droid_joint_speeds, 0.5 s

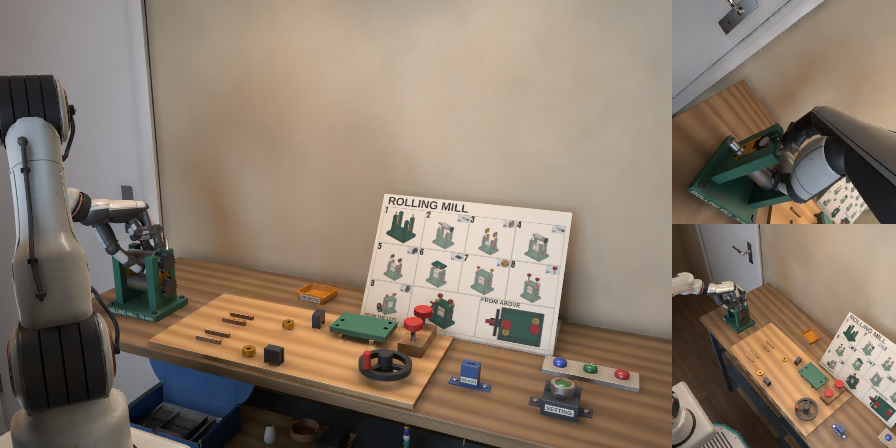R joints -51 24 99 -87 69 65, 595 350 121, 25 -39 -89, 97 3 26, 32, tips 19 40 176, 35 91 178, 9 96 178, -14 61 79, -31 59 72. Torso joints 501. Base. Camera -454 -642 609, 87 41 -28, 43 -90 0

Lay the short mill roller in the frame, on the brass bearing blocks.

[0.00, 0.04, 0.03, -0.03, -0.03, 0.09, 0.86, -0.004, -0.074, 0.031, 0.006, 0.035, 0.012, 0.002, 0.036, 0.015, 0.000, 0.000, 0.000, 0.000, 0.000, 0.000, 0.000, 0.000, 0.000, 0.000]
